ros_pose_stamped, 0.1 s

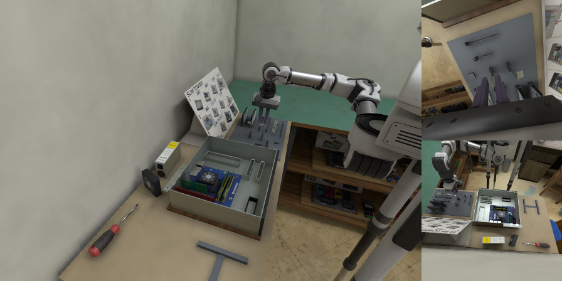R 671 -165 120, 1 0 -100, 95 31 1, 14. Base. Camera 228 666 623, 56 -61 -56, -73 -68 0
pose: {position: {x: 0.6708, y: -0.1655, z: 0.1196}, orientation: {x: 0.587, y: 0.810, z: 0.003, w: 0.003}}
gripper: {position: 0.0144}
base: {forward: 0.0000, left: 0.0000, turn_left: 0.000}

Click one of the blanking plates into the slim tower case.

pose: {position: {x: 0.6721, y: -0.1839, z: 0.1196}, orientation: {x: 0.562, y: 0.827, z: 0.003, w: 0.003}}
